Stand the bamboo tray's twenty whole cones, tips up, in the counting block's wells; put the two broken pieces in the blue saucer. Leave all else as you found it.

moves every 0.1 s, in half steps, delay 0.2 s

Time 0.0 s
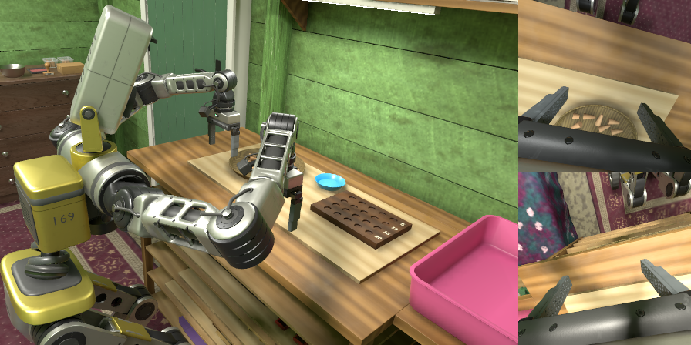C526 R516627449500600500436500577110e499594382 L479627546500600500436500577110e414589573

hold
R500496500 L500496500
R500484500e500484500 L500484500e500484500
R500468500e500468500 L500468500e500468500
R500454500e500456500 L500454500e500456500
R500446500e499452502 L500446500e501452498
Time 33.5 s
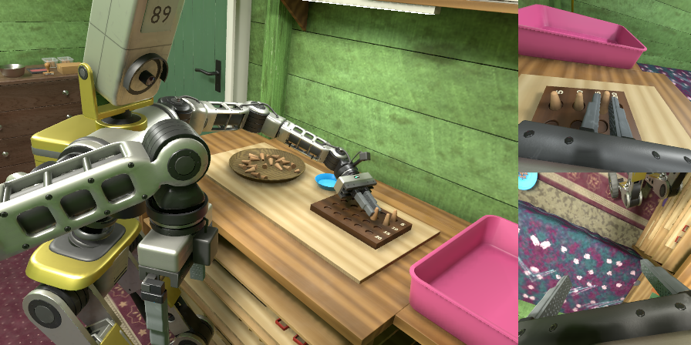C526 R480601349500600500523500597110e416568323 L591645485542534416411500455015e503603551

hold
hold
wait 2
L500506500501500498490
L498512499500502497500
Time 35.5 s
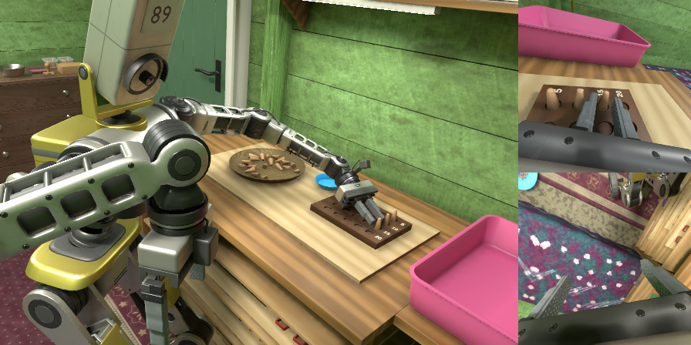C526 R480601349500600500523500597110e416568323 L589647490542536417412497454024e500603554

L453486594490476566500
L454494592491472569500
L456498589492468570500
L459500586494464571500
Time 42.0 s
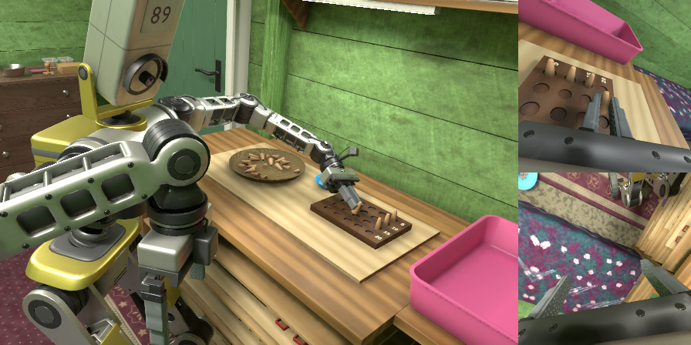C526 R480601349500600500523500597110e416568323 L582644485541536416413490453015e496601558

L515514468502502491500
L506510487
hold
hold
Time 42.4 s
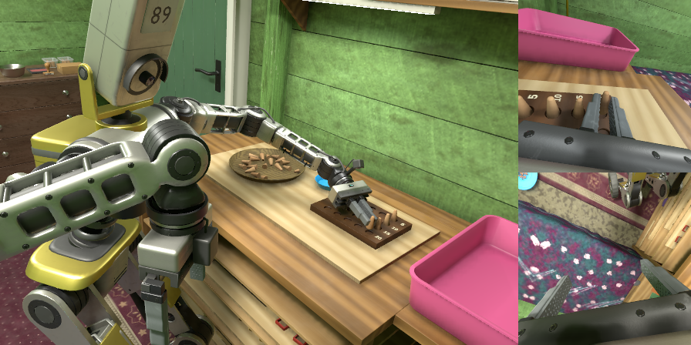C526 R480601349500600500523500597110e416568323 L585647477543532416411500455015e500605553

hold
hold
hold
L499500502
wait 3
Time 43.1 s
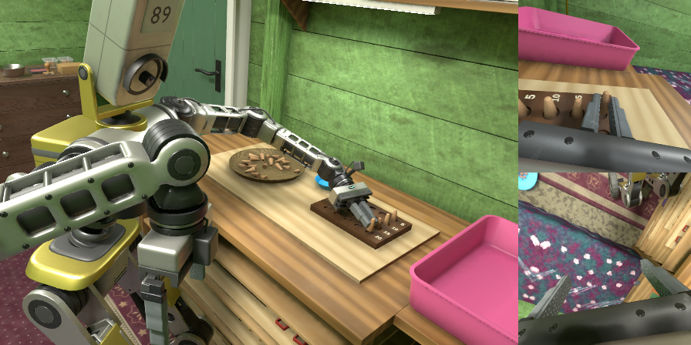C526 R480601349500600500523500597110e416568323 L585647477543533416411500455015e500605554

L500506500503500497490
L501512498505500494500
L500514497
L498512499
L500508500
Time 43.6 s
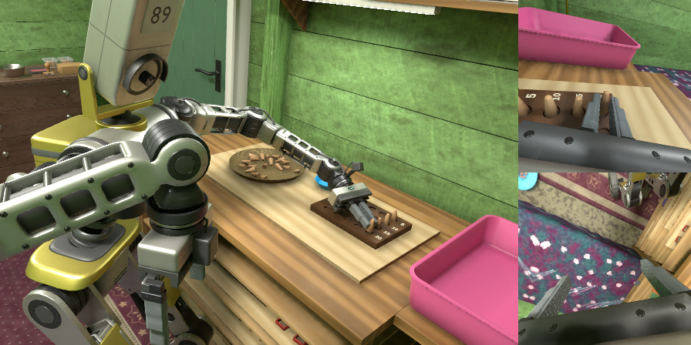C526 R480601349500600500523500597110e416568323 L585648477544533416411503455015e500606553

L502504501500500500510
hold
hold
hold
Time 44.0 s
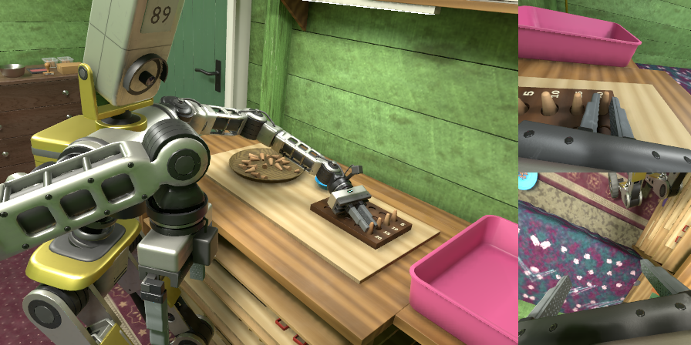C526 R480601349500600500523500597110e416568323 L585650477544533416411504455025e500607553

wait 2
L490492515
L480484533500500503500
L461476557497494519500
L445474569493486536500
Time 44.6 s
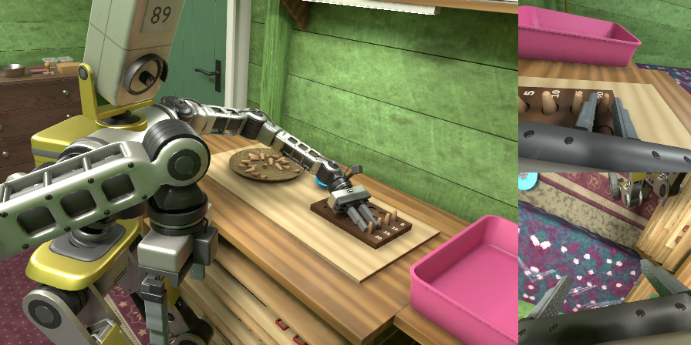C526 R480601349500600500523500597110e416568323 L584649479544533417411503455025e498605556

L438478571488476550500
L438488565486472559500
L442494558486470562500
L447496555487470560500
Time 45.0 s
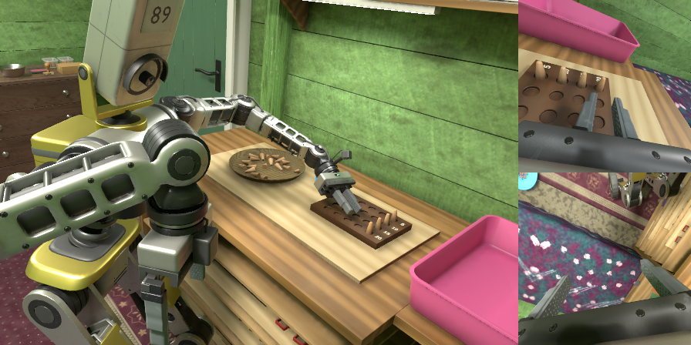C526 R480601349500600500523500597110e416568323 L572644493544541420420476444025e486595567

L450498552487468558500
L451500550488466556500
L452500549488464556500
L454500550487460555500
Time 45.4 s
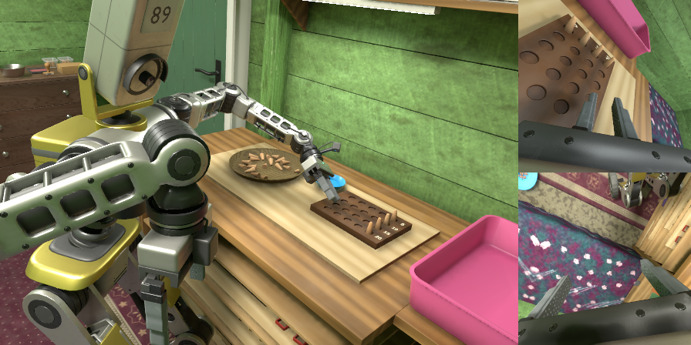C526 R480601349500600500523500597110e416568323 L560643506541553426458439433025e474590573

L452500551487456555500
L450500552488454556500
L450500552488450559500
L448500553488446559500e447490509
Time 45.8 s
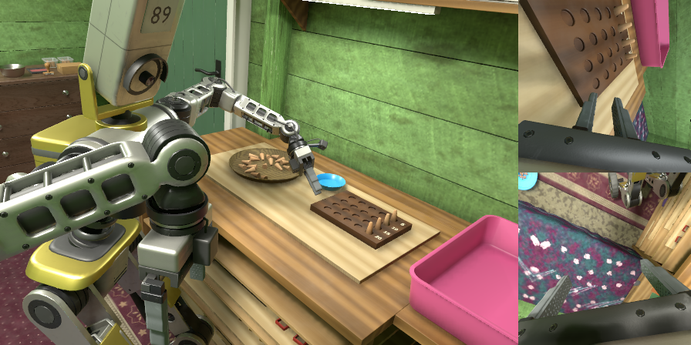C526 R480601349500600500523500597110e416568323 L551643516540562433501426432025e462588576

L446500556487442558500e442492505
L443502559487438558500
L442502561488434556500
L440500562490432555500
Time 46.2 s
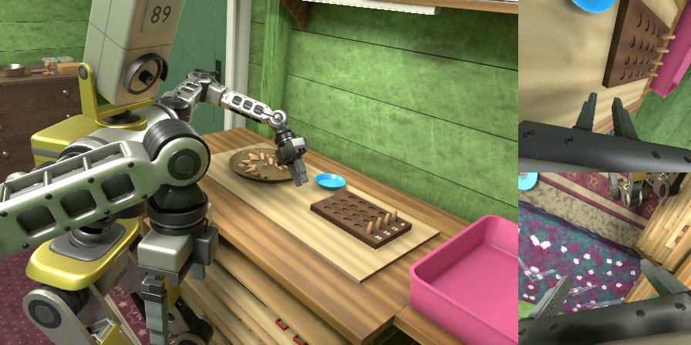C526 R480601349500600500523500597110e416568323 L539643528537573443556433451025e450585577

L439500564491430553500
L438502565491426550500
L437504567493424547500e450466488
L434502570493424544500e449466485
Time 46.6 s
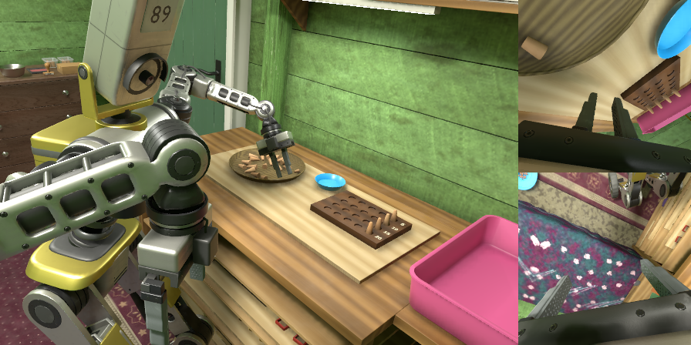C526 R480601349500600500523500597110e416568323 L525644543532584456594465501025e438578576

L430502574494422540500e450460481
L426506576497424537500e453456478
L436512564498442527500
L452516549500464516500
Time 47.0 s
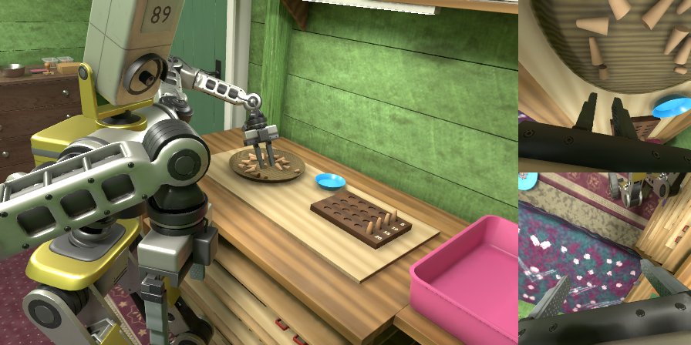C526 R480601349500600500523500597110e416568323 L512644557527591468587491549025e427570572

L476520527499484507500
L493520508
L501514498500500500500
hold
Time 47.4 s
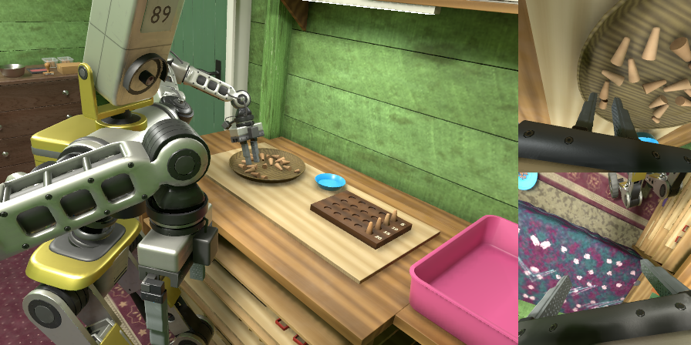C526 R480601349500600500523500597110e416568323 L504648565524593473574500568025e425568570

hold
hold
L505516497500498500500
L509530492
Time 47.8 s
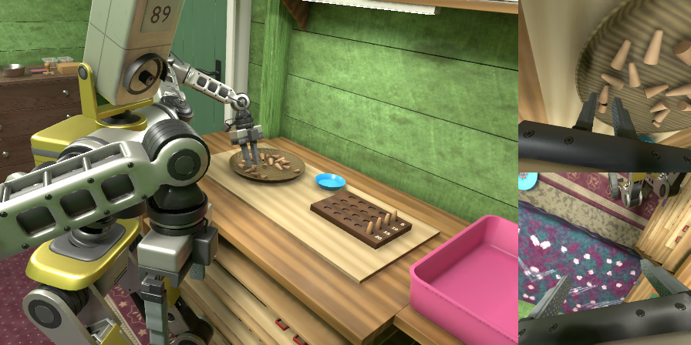C526 R480601349500600500523500597110e416568323 L504649565524593473574500568025e425568571

L509534489500498500500
L507530492
L504520495
L503510497
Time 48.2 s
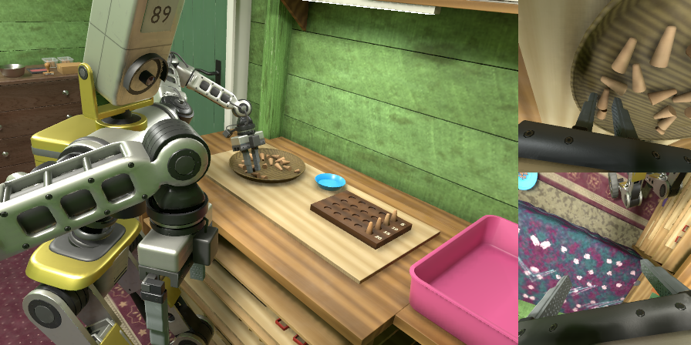C526 R480601349500600500523500597110e416568323 L506656563525593474573500569025e429569572

L501504498
hold
hold
L500500500500500500486
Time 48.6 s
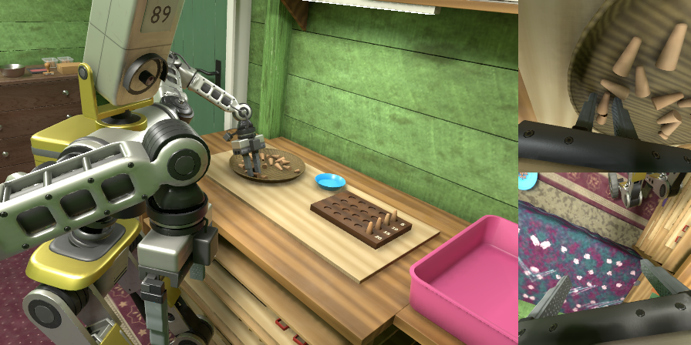C526 R480601349500600500523500597110e416568323 L506657563525593474573500569025e430569572

hold
hold
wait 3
L500482500e491500498
L505464497501502498500e486498495
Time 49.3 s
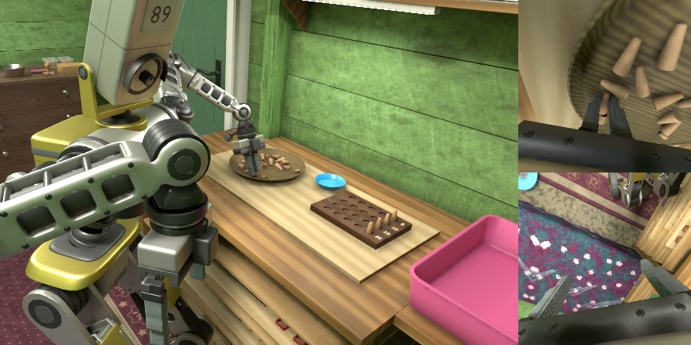C526 R480601349500600500523500597110e416568323 L506657563525593474573500569015e430569572

L523452486502520491500
L546450471503540481500
L571460458504558471500
L584476449506570463500
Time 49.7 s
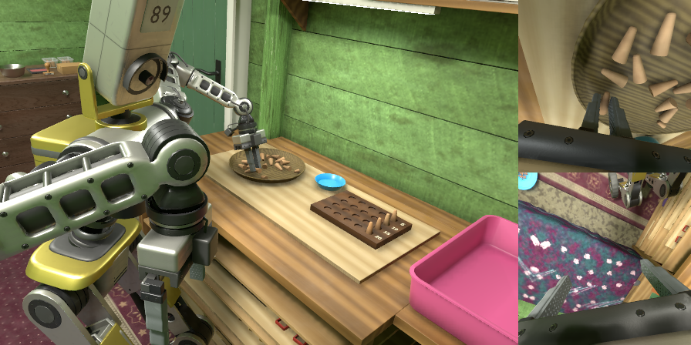C526 R480601349500600500523500597110e416568323 L509649561526592472579496561015e429570572

L589488447508572457500e550550519
L584494449510570455500
L580496451512568452500
L579498452514568451500
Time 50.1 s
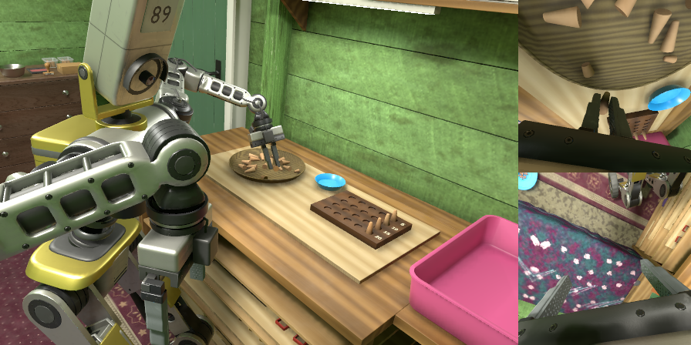C526 R480601349500600500523500597110e416568323 L529644549535585460593466509015e440580576

L575496454516566448500
L573498455518562446500
L569500457518558446500
L567500460518554446500
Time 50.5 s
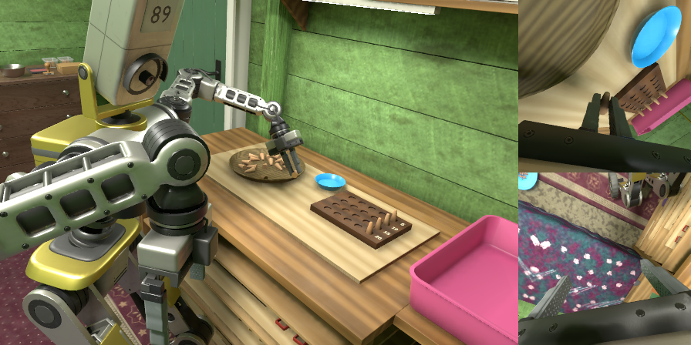C526 R480601349500600500523500597110e416568323 L545643539543575450568436463015e452585577

L563498462518550446500
L561498463519546448500
L558500463521542449500
L557500465519540450500
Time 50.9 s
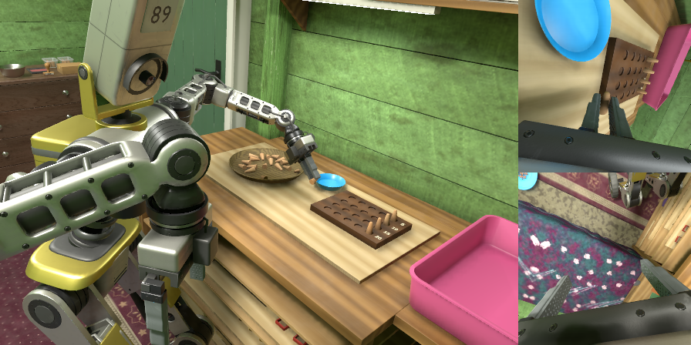C526 R480601349500600500523500597110e416568323 L557643531549565442527425439015e463588576

L556500466518536452500
L555500468519534453500
L555500468521530452500
L554498465519530450500
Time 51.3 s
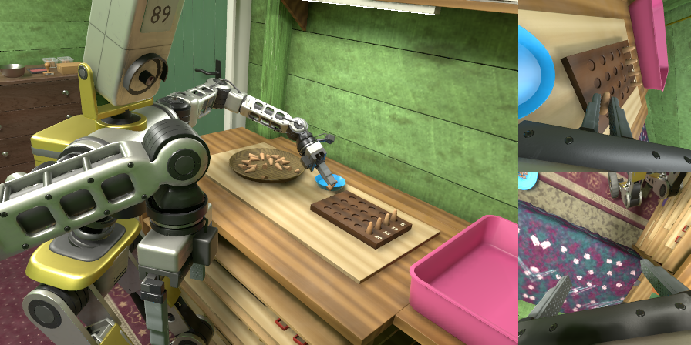C526 R480601349500600500523500597110e416568323 L569643524553555436482433428015e475590572

L558500463521530449500
L563500462522528447500
L571502458525526444500e560526462
L575502454523526443500
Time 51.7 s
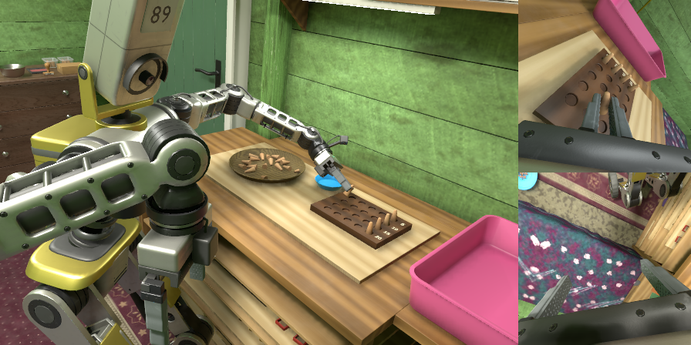C526 R480601349500600500523500597110e416568323 L582643516556545431445457428015e486595567

L572506454521522449500
L562512459517516462500
L545514467511508478500
L525514477
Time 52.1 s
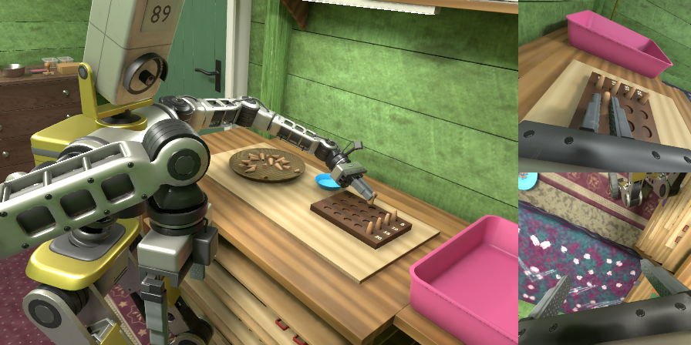C526 R480601349500600500523500597110e416568323 L598645506559534426423496437015e498602556

L511510491
L503504497
hold
hold
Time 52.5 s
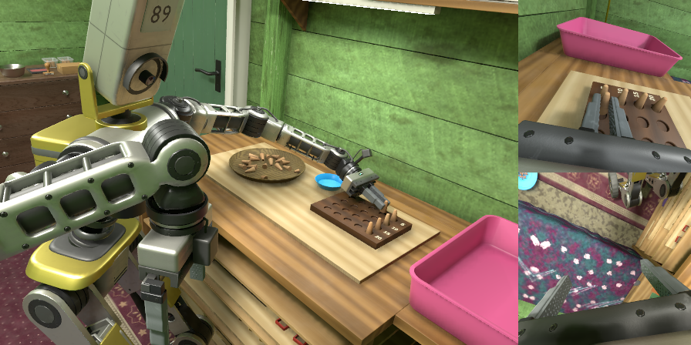C526 R480601349500600500523500597110e416568323 L602647503559533427422500437015e501605552

L500506500499500502490
L502510501
L500514500497500500500
L500512500
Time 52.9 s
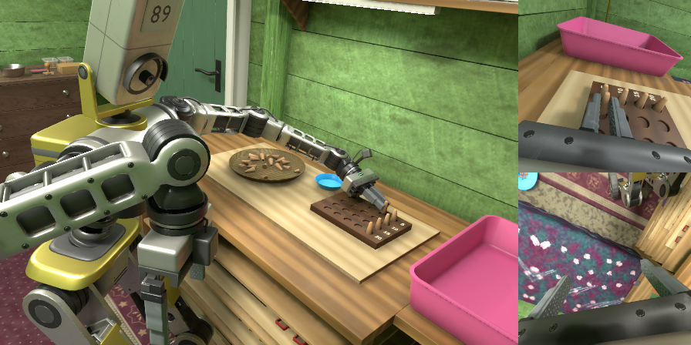C526 R480601349500600500523500597110e416568323 L602648503559533426422499437014e502605552

L500510500
L500504500500500500511
hold
hold
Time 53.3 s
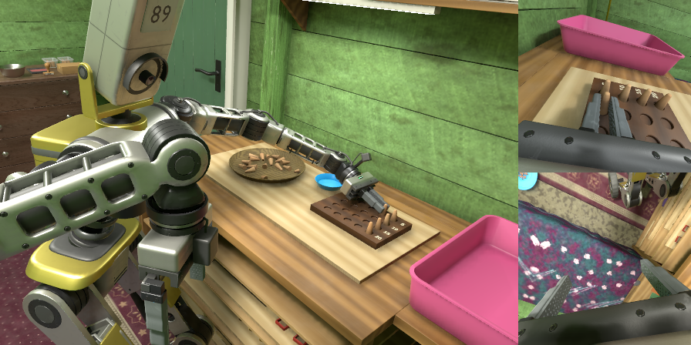C526 R480601349500600500523500597110e416568323 L602650503559532426422499437014e502607551

hold
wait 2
L489492512
L475486526503500500500
L449476546512502495500
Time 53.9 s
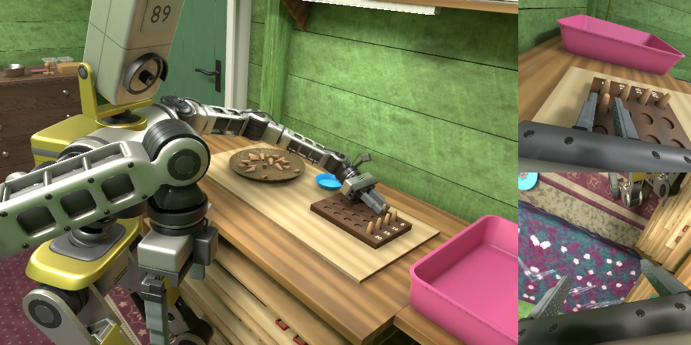C526 R480601349500600500523500597110e416568323 L601649503559532426422499437025e501606552

L424472556528504490500
L405476563544508483500
L396486561555512479500
L402492558560516480500
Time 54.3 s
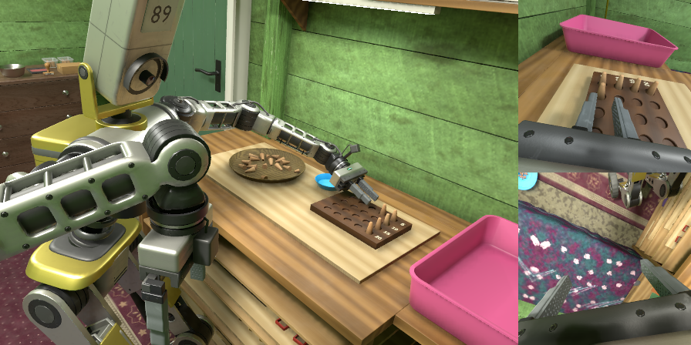C526 R480601349500600500523500597110e416568323 L589645513560539430422512439025e487597566

L409496553560518483500
L411500553560522486500
L410502554562524487500
L406502556567530490500e416480517
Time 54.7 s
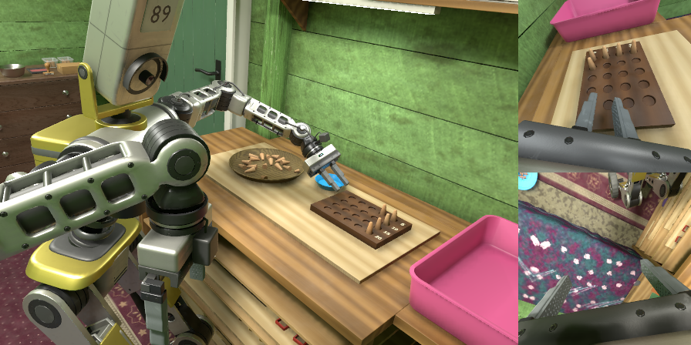C526 R480601349500600500523500597110e416568323 L566643526559560447420548465025e467588575

L401502559572534491500
L399502561572538497500
L396504561571542501500
L397504564570544505500
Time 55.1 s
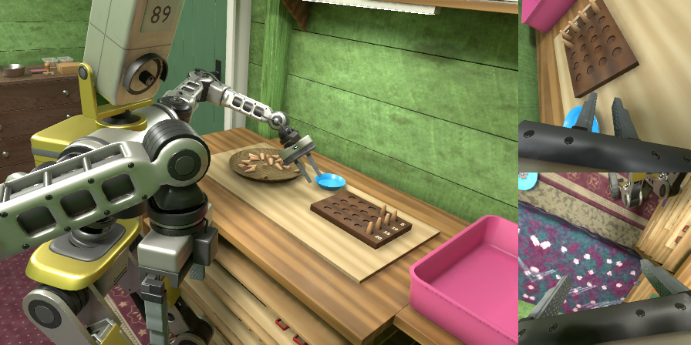C526 R480601349500600500523500597110e416568323 L548643537555576465421561506025e449583577

L395502565569546509500
L391502567565548514500e425460480
L388504567562548517500e422462474
L388506567557544520500
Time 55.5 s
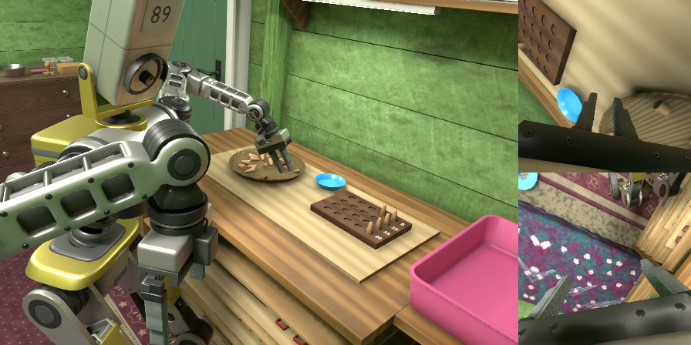C526 R480601349500600500523500597110e416568323 L526643550545589491430542558025e432575574

L392508565548540521500
L417512552532528518500
L446516535516514512500
L474520520506506505500e488498492
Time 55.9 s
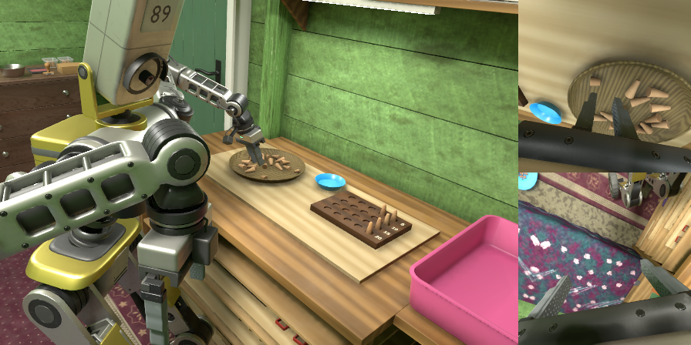C526 R480601349500600500523500597110e416568323 L503645564534593514450506586025e418566567

L494520510e500508503
L502514504
hold
hold
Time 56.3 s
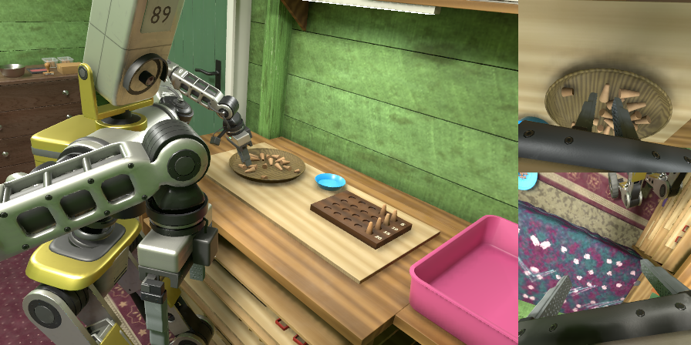C526 R480601349500600500523500597110e416568323 L499648568532593516454500589025e417566566

hold
L505514504500496500500
L510528506
L513534506500496500500
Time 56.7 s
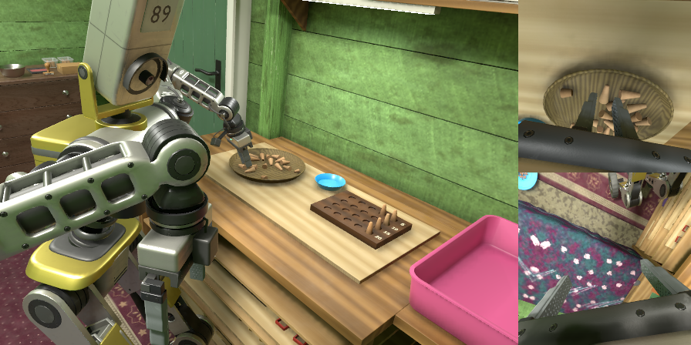C526 R480601349500600500523500597110e416568323 L499649568532593517453500588025e418566567

L512528505
L507518504
L503510503
hold
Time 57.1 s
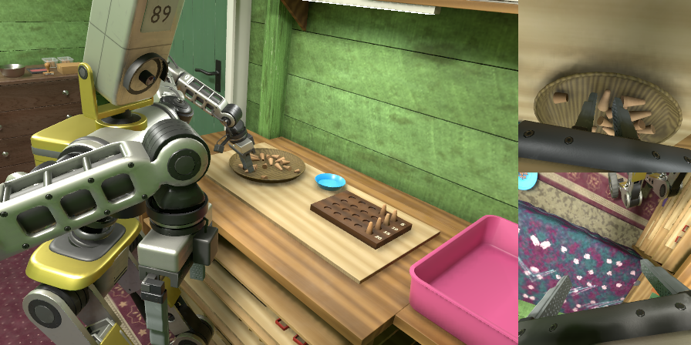C526 R480601349500600500523500597110e416568323 L501656569531593517451500587025e422569570

hold
L500500500500500500486
hold
hold
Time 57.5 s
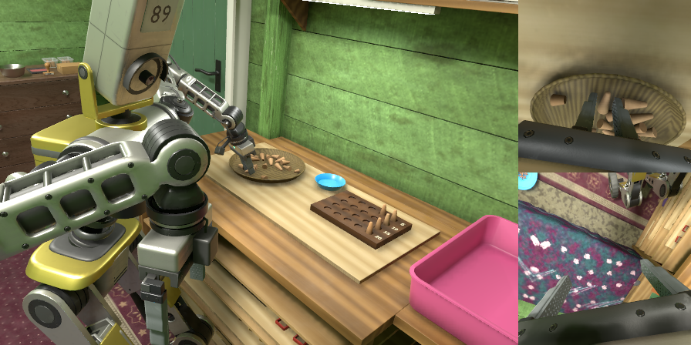C526 R480601349500600500523500597110e416568323 L501656570531593517451500587020e423569570

hold
hold
L500500500500500500495
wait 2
L500484500500500500506
L504466495
L521452482490492496500e494504498
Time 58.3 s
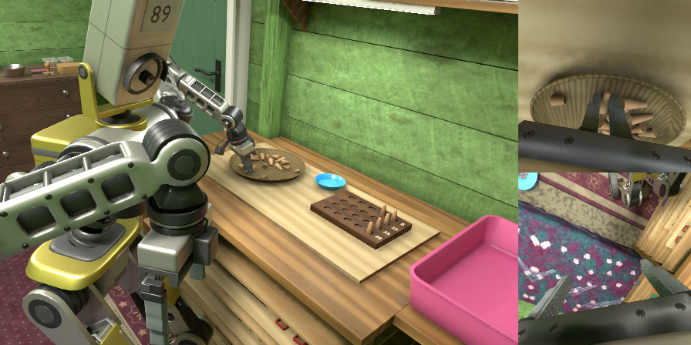C526 R480601349500600500523500597110e416568323 L502655570531593517451500587015e422568570

L546448466475484492500
L574460445462474488500
L594476428452466488500
L605488419444462488500
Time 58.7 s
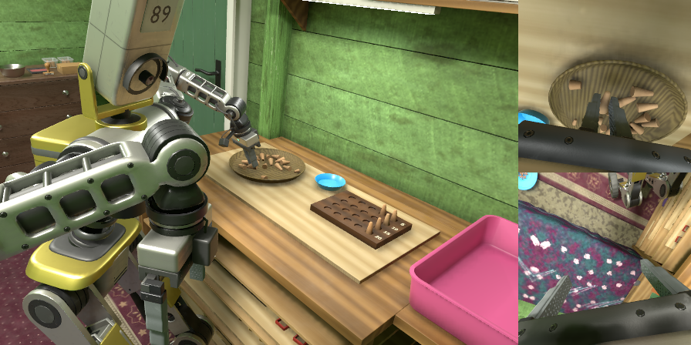C526 R480601349500600500523500597110e416568323 L510645563535594506442516580015e424571571

L608494419438460491500e581548526
L607496420435458496500
L607498420431458500500
L605498419428460506500
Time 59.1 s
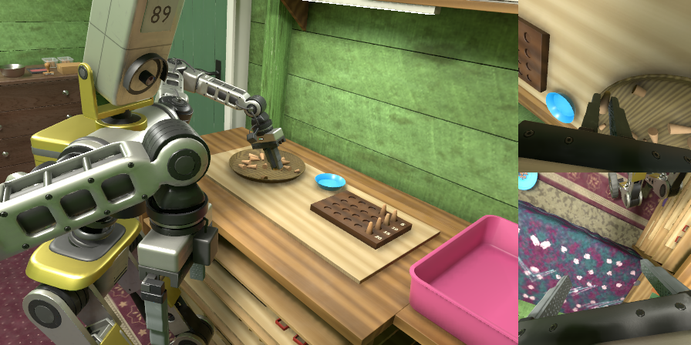C526 R480601349500600500523500597110e416568323 L530644547541589481426545551015e442580576

L605500419427462511500
L607500420429466515500
L607500420429470520500
L607500420431474525500
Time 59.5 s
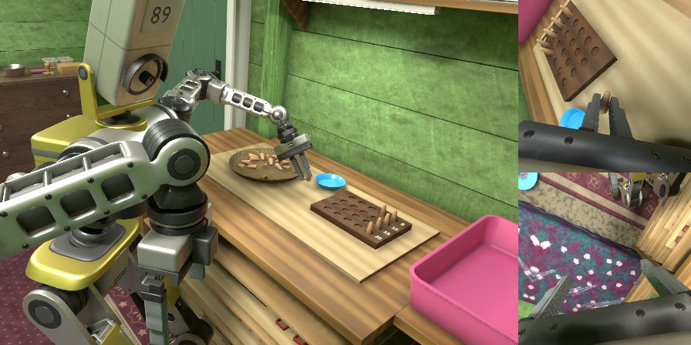C526 R480601349500600500523500597110e416568323 L552643530545574450415553500015e463587576

L605502422432478526500
L605502422438482528500e608540443
L603504425445486526500e606544430
L589508432458490521500
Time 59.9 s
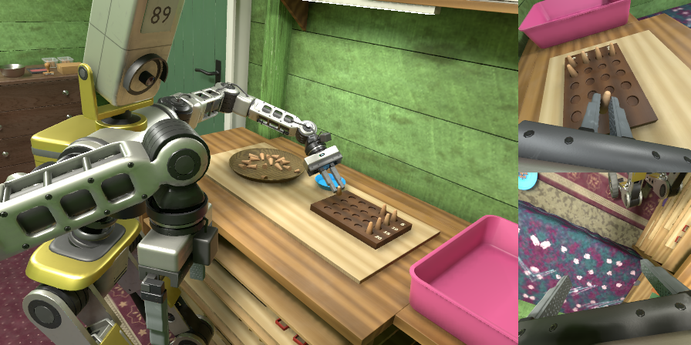C526 R480601349500600500523500597110e416568323 L578643511544548424410521461015e486595566

L568516443470494516500
L543520460485498508500
L521520476
L509512489
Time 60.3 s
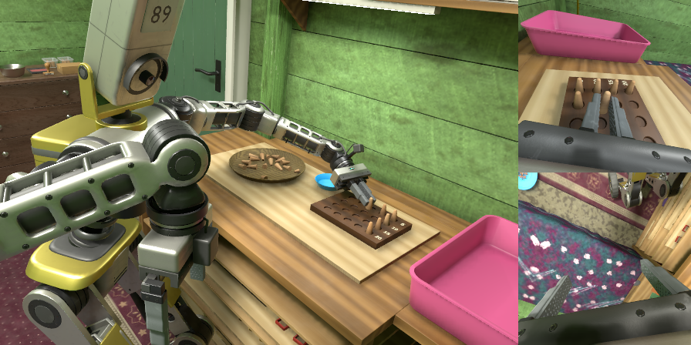C526 R480601349500600500523500597110e416568323 L593645498542534416411500455015e502604552

L503504497
hold
hold
L499506502497500503490
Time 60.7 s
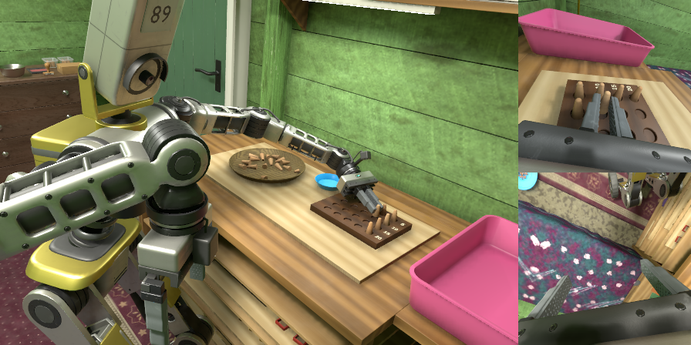C526 R480601349500600500523500597110e416568323 L594647496542534416411500455015e503605551

L500512500498498506500
L500516500
L500514500499500502500
L500510500
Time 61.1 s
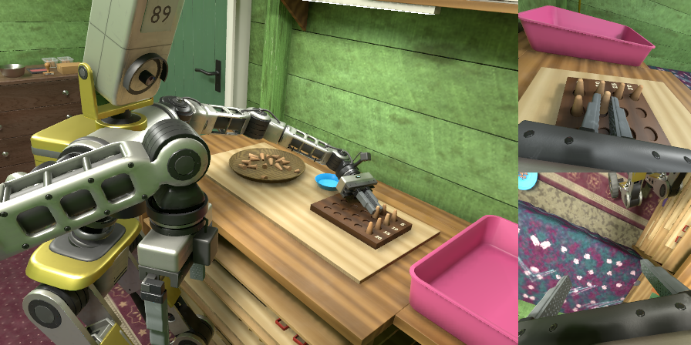C526 R480601349500600500523500597110e416568323 L594649497542534416411497454014e503606550

L500504500500500500510
L500502500
hold
hold
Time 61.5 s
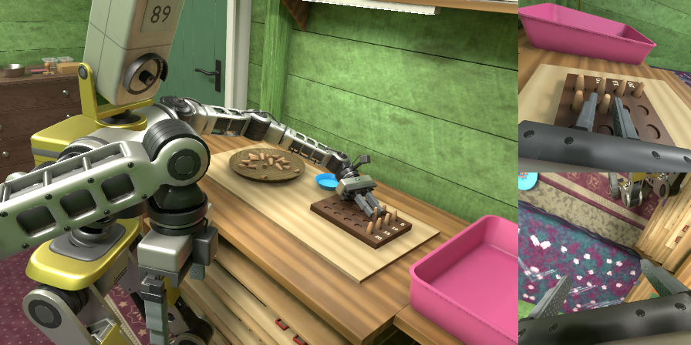C526 R480601349500600500523500597110e416568323 L594650497542534416411497454024e503606549

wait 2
L491492516
L480482535500500503500
L457474561497494519500
L439470579494488540500
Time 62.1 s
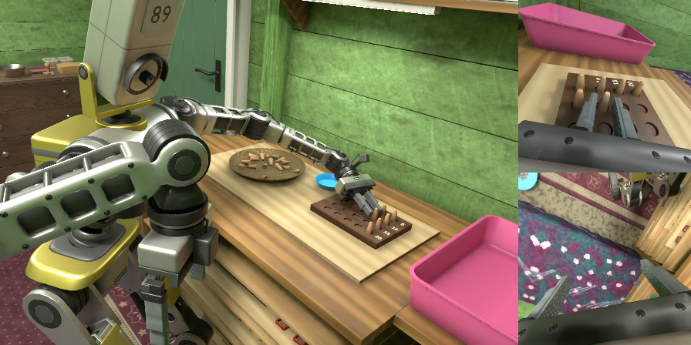C526 R480601349500600500523500597110e416568323 L591648502542535416411495454024e501605552

L425476589494482559500
L422486586493478568500
L423496582494472574500
L429498579495468575500
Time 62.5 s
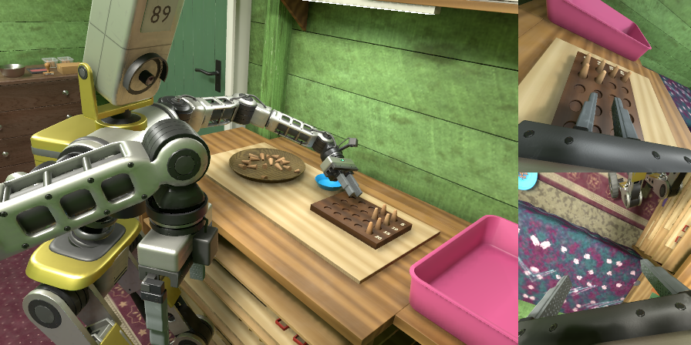C526 R480601349500600500523500597110e416568323 L575643520536548420430458443024e489596565

L431500576497464574500
L433500574499462574500
L431502576502458574500
L431500576503454572500
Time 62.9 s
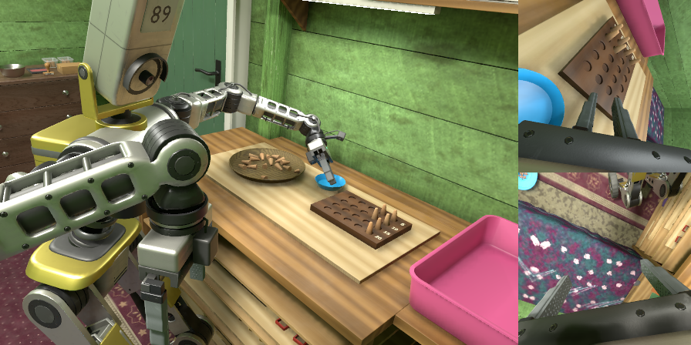C526 R480601349500600500523500597110e416568323 L563643534528562427472432432024e478591571

L431500576505450571500
L431500576509446569500
L430502577512442566500
L429502581513440564500
